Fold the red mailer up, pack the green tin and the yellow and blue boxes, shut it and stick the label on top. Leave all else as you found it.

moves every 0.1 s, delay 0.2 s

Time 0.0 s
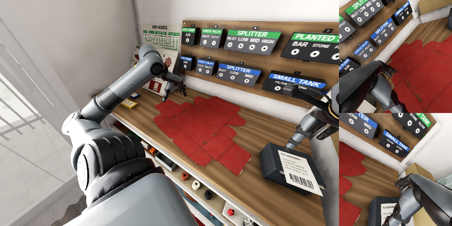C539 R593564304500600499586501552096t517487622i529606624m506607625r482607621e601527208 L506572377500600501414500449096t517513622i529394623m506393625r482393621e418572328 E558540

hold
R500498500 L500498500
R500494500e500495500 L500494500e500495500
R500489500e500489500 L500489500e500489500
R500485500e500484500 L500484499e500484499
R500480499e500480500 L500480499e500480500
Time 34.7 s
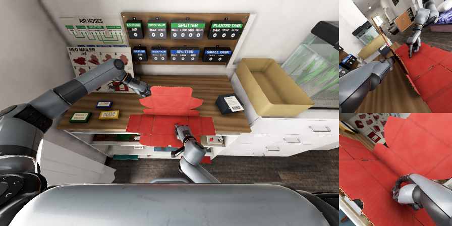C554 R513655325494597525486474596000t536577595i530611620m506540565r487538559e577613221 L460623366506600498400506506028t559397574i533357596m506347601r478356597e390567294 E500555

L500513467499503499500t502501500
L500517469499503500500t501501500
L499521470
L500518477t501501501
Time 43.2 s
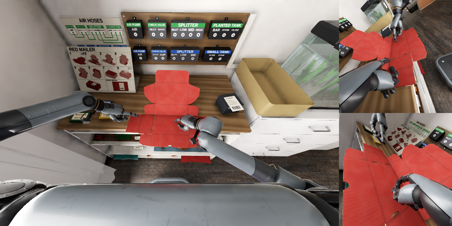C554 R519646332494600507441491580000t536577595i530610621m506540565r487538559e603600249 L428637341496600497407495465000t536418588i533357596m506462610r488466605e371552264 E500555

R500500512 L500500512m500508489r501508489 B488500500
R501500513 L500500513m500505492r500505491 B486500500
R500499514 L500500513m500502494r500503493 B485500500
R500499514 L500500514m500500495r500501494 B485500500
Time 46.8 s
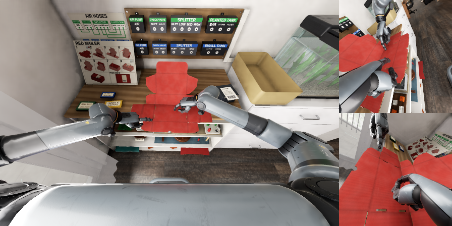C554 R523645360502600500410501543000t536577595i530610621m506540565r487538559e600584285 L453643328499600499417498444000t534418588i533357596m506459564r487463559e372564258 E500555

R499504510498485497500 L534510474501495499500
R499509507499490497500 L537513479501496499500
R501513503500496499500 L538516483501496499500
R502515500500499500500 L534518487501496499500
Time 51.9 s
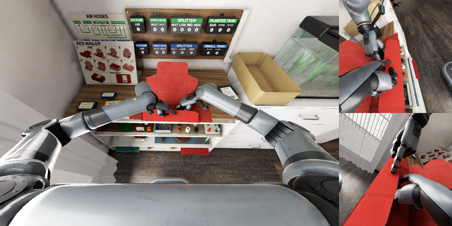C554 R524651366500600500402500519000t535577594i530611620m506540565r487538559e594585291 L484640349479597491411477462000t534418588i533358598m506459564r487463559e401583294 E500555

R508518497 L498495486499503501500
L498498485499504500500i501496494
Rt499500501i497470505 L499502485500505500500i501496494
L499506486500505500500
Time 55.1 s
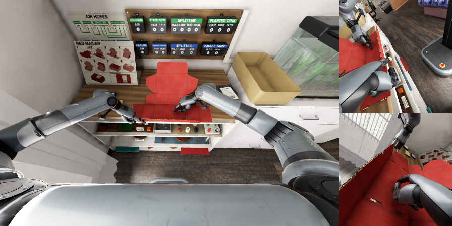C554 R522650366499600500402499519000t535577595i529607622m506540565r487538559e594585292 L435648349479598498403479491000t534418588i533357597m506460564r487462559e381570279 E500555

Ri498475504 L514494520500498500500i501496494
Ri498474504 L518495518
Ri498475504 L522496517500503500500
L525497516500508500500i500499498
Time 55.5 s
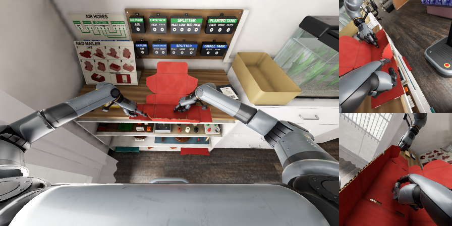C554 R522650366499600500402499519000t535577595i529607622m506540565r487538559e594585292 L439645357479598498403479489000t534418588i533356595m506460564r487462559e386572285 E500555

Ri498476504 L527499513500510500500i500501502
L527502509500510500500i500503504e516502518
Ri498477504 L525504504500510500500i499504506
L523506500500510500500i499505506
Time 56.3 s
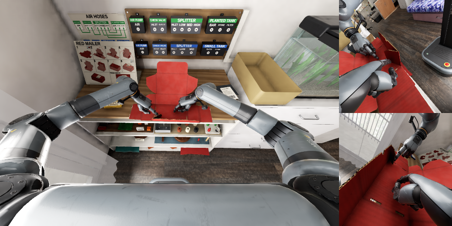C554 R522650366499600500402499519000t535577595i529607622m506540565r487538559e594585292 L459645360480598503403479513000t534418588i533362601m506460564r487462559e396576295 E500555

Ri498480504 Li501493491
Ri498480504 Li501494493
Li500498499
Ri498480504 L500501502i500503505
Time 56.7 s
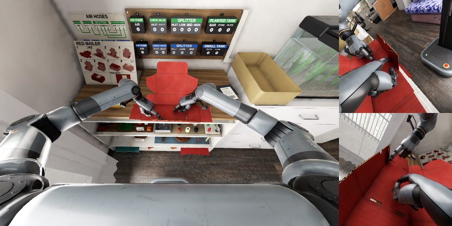C554 R523651366499600500402499519000t535577595i529608621m506540565r487538559e594585292 L461646358480598503403479514000t534418588i534355592m506460564r487462559e396576295 E500555

Li499506509
Ri498481504 L499501503500499501500i499510511
L493498507500495501500i499506506
L486494511499492502500i500502501
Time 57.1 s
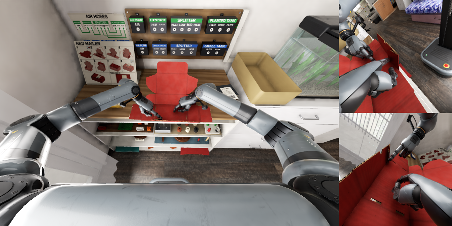C554 R523651366499600500402499519000t535577595i529608621m506540565r487538559e594585292 L460646358480598503403479514000t534418588i533357597m506460564r487462559e396576295 E500555

L480493511499490502500i500497496
Ri498481505 L477495508499489502500i501493491
L475498505500490503500i501494494
Ri498482505 L474500506500491503500i500498498
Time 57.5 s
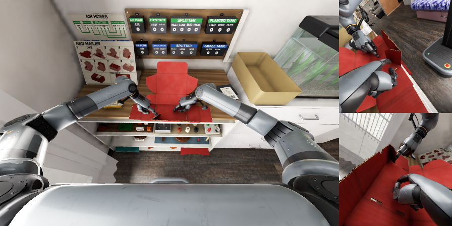C554 R523651366499600500402499519000t535577595i529608621m506540565r487538559e594585292 L453643361477597500403477501000t534418588i533360599m506460564r487462559e393574293 E500555

L470502514499490502500i500501502
L465503524499489502500
Ri498482504 L465502529499489502500i500501501
L468501531499490502500
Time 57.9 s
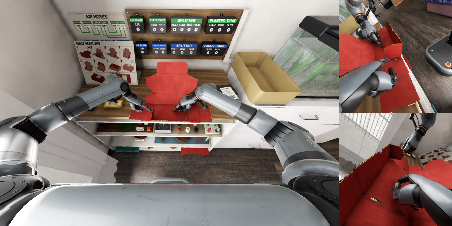C554 R523651366499600500402499519000t535577595i529609621m506540565r487538559e594585292 L441642365474596496405473486000t534418588i533356595m506460564r487462559e390572292 E500555

L476502531500491503500
L486503531500491503500
L496505536500491503500
L504507539500491502500
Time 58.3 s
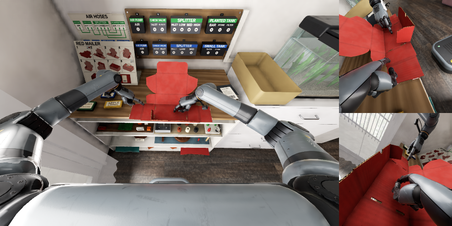C554 R523651366499600500402499519000t535577595i529609621m506540565r487538559e594585292 L428643379472595490409470470000t534418588i533357596m506460564r487462559e396572298 E500555

Ri498483504 L510506530500493502500
L516504518500496502500
L529503508e512499508
L538503501e507500504
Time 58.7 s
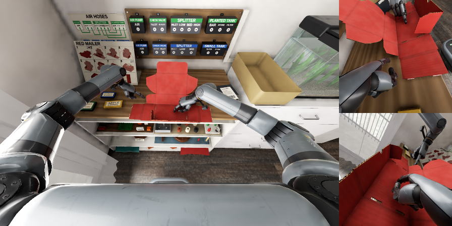C554 R523651366499600500402499519000t535577595i529610621m506540565r487538559e594585291 L430644390471595486414468461000t534418588i533357596m506460564r487462559e408572306 E500555

L528502500
L510502501500499500500
Ri498483505 L501503502
hold
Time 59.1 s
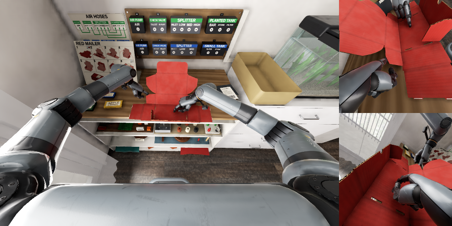C554 R523651366499600500402499519000t535577595i530610621m506540565r487538559e594585292 L442644390470594487414467460000t534418588i533357596m506460564r487462559e410572308 E500555

Li500500501
L499502501i500501502
L494497495
L489493488i500502502
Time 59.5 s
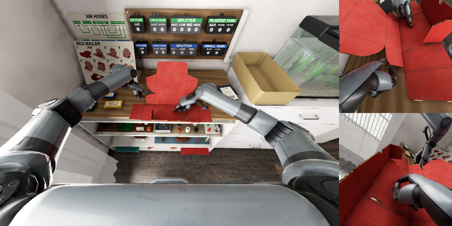C554 R523651366499600500402499519000t535577595i530610621m506540565r487538559e594585292 L442644390471595486414468460000t534418588i533357596m506460564r487462559e410572308 E500555

Ri498483504 L490493483i500499498
L495495480i501496494
L501496479499499500500
L506497478499498500500i500497495
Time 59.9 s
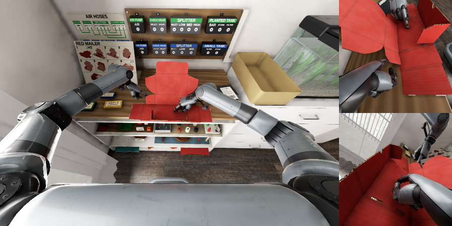C554 R523651366499600500402499519000t535577595i529610621m506540565r487538559e594585292 L439640382470595487414468460000t534418588i533357596m506460564r487462559e400571301 E500555

L511497478499497500500i500499499
L515497480499495500500i500502503
L521497482499492499500i499505507
L525498484500490499500i499505507
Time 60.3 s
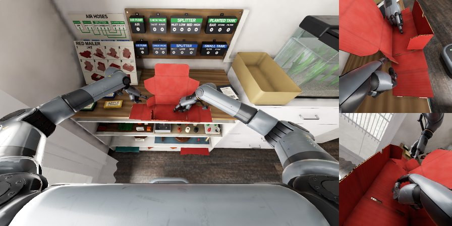C554 R523651366499600500402499519000t535577595i530610621m506540565r487538559e594585292 L442638373471594485416467456000t534418588i534355592m506460564r487462559e393571295 E500555

L528500488500490500500i499505506
L529503492499489500500i500502502
L529507498499489500500i500498497
L527510503499489500500i501495494
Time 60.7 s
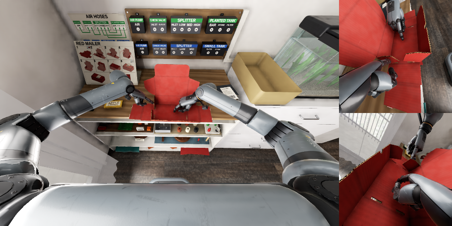C554 R523651366499600500402499519000t535577595i529610621m506540565r487538559e594585292 L455637365474595480426468441000t534418588i533362602m506460564r487462559e393573294 E500555

L525511507500489500500i501495493e515508510
L521512509500490500500i501494492
L512509507500494500500i501493491
hold
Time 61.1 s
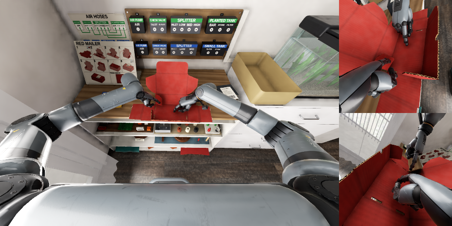C554 R523651366499600500402499519000t535577595i530610621m506540565r487538559e594585292 L465641365478595476435468431000t534418588i533358597m506460564r487462559e399577297 E500555

Li500499500
Li499504506
Li499507509
Li499511512
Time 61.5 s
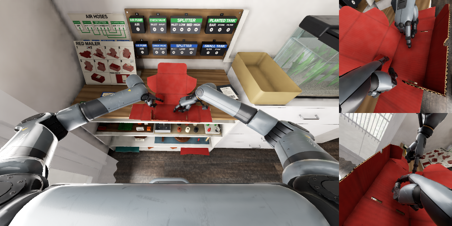C554 R523651366499600500402499519000t535577595i530610620m506540565r487538559e594585292 L466642366479595476438468429000t534418588i534354592m506460564r487462559e400578298 E500555

Li499509509
Ri498483505 L499502501i499506506
L493501495502499498500i500499498
L487499489505498495500i501491490
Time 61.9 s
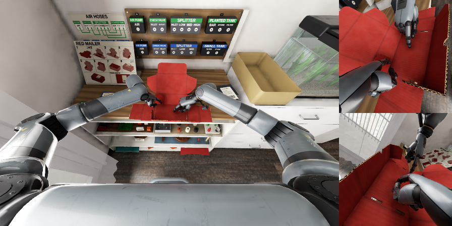C554 R523651366499600500402499519000t535577595i530610620m506540565r487538559e594585292 L466642366479595476437468429000t534418588i532364603m506460564r487462559e399578297 E500555

L481499488507498494500i501489488
L478501490507498495500i501490488
L478504494506498495500i500497496
L478507496505498495500i500502502
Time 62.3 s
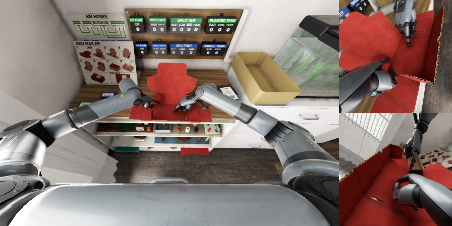C554 R523651366499600500402499519000t535577595i530610621m506540565r487538559e594585292 L460641361486598484437479425000t534418588i534355594m506460564r487462559e389577286 E500555

L473510491505498495500i499504505
L469513484506499495500
L473513476506499495500
L480511469506498495500i500501501
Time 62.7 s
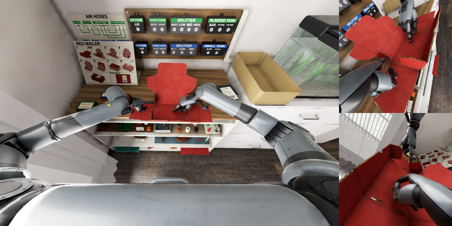C554 R523651366499600500402499519000t535577595i530610621m506540565r487538559e594585291 L449643357494600493438490422000t534418588i533356595m506460564r487462559e379574273 E500555

L485510462506497495500
L488511457506498495500
L492512457506498495500
L496513461506498495500
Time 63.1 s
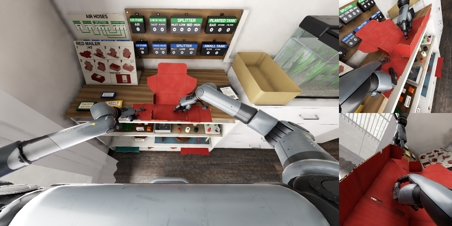C554 R523651366499600500402499519000t535577595i530610621m506540565r487538559e594585292 L441647342501600503440503420000t534418588i533358596m506460564r487462559e372569253 E500555

L499516471504498497500
L501521483501497498500
Ri498483504 L503531493499496499500
L505540497499495500500
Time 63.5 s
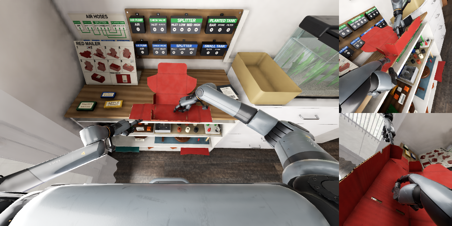C554 R523651366499600500402499519000t535577595i530610621m506540565r487538559e594585292 L440653326507599511443513419000t534418588i533358596m506460564r487462559e374573237 E500555

L506534503499495501500
L505522509499495501500
L505512523498495501500
L505505533498495501500
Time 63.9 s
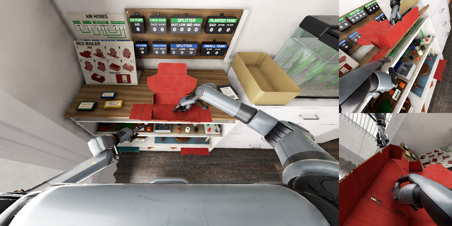C554 R523651366499600500402499519000t535577595i530610621m506540565r487538559e594585292 L442666325506599511449512415000t534418588i533358596m506460564r487462559e381587233 E500555

L503501525
hold
L500501502500499500500
hold
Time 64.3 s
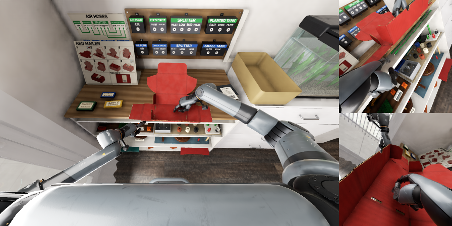C554 R523651366499600500402499519000t535577595i530610621m506540565r487538559e594585291 L443668334505599509454510412000t534418588i533358596m506460564r487462559e383591240 E500555

hold
hold
hold
L499502502
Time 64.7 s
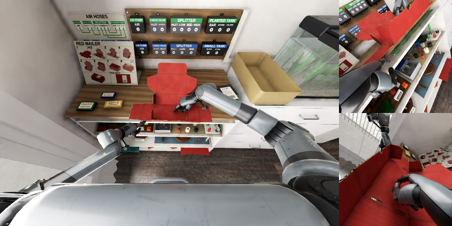C554 R523651366499600500402499519000t535577595i530610621m506540565r487538559e594585292 L443668334505599509454511412000t534418588i533358596m506460564r487462559e384592239 E500555

L498502502
hold
hold
hold
L498492504499503501500
